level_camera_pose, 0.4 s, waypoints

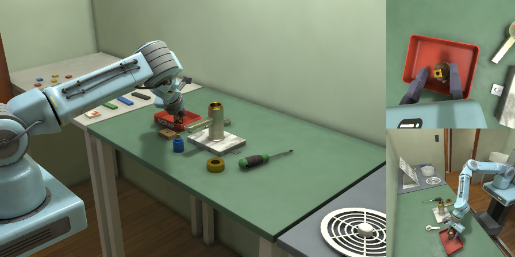R -63 631 1520, 27 76 59, 91 0 -41, 47. Base. Camera 680, -2 42 91, 100 4 0
R484658630527576559591500459047 B500500500

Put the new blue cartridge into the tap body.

R485658630527576559591500459052
